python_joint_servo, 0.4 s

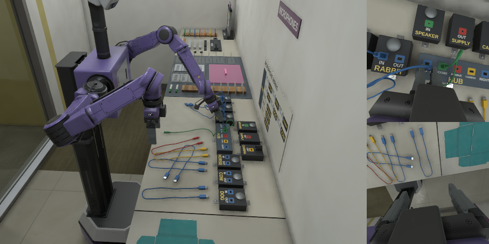R joints 78 98 129 120 -15 -147 85, 346 -429 330, 0 0 -100, 0 -100 0, 94. L joints 121 -5 22 85 -64 -25 82, 633 78 89, 48 -2 -87, 0 -100 2, 15. Torso joints 766. Base. Camera 508 -1311 951, -5 84 -54, 100 6 0
right.servo_j([1.360, 1.708, 2.255, 2.095, -0.256, -2.569, 1.490])
right.gripper.move(0.094)
left.servo_j([2.117, -0.088, 0.381, 1.476, -1.113, -0.442, 1.423])
left.gripper.move(0.015)
torso.move(0.766)
base.move(0.000, 0.000, 0.000)

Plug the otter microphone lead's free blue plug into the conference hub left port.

right.servo_j([1.359, 1.707, 2.256, 2.093, -0.254, -2.572, 1.491])
left.servo_j([2.052, -0.105, 0.372, 1.409, -1.159, -0.450, 1.444])
left.gripper.move(0.000)
